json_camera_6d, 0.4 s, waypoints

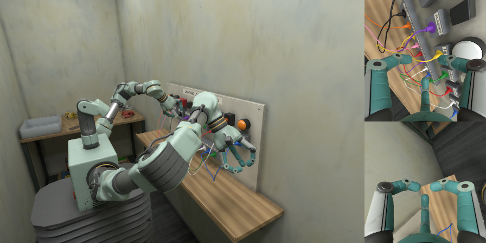R 204 150 659, 53 85 -4, -67 45 59, 22, tips 0 -19 133, 17 10 132, -17 9 132. L -25 -41 1222, 52 56 64, 54 -80 26, 60, tips 0 38 140, 33 -19 140, -33 -19 140. Base. Camera 640, -4 -95 -31
{"right": {"position": [0.204, 0.150, 0.659], "rotation": [-0.518, 0.287, -0.806, -0.670, 0.450, 0.591], "gripper": 0.022, "thumb": [0.000, -0.019, 0.133], "index": [0.017, 0.010, 0.132], "middle": [-0.017, 0.009, 0.132]}, "left": {"position": [-0.025, -0.041, 1.222], "rotation": [-0.662, -0.207, 0.721, 0.536, -0.803, 0.262], "gripper": 0.060, "thumb": [0.000, 0.038, 0.140], "index": [0.033, -0.019, 0.140], "middle": [-0.033, -0.019, 0.140]}, "base": [0.000, 0.000, 0.000]}

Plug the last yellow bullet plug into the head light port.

{"right": {"position": [0.204, 0.150, 0.659], "rotation": [-0.518, 0.286, -0.806, -0.669, 0.452, 0.590], "gripper": 0.022, "thumb": [0.000, -0.019, 0.132], "index": [0.017, 0.009, 0.132], "middle": [-0.017, 0.009, 0.132]}, "left": {"position": [-0.080, -0.048, 1.223], "rotation": [-0.828, -0.145, 0.541, 0.427, -0.790, 0.441], "gripper": 0.061, "thumb": [0.000, 0.038, 0.140], "index": [0.033, -0.019, 0.140], "middle": [-0.033, -0.019, 0.140]}, "base": [0.000, -0.001, 0.000]}
